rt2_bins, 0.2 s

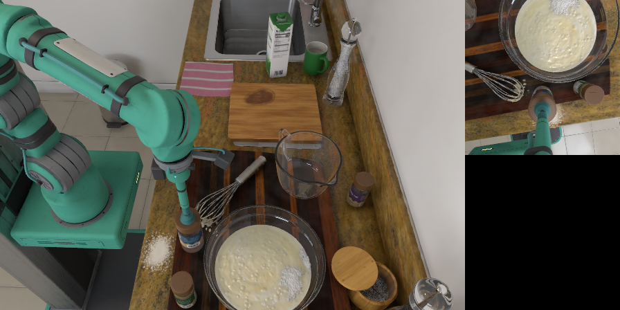R 399 -149 1082, 0 0 -100, 0 -100 0, 0. Camera 519 -542 1786, -3 63 -77, 100 4 -1

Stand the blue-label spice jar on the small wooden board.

0 130 138 161 128 128 128 255
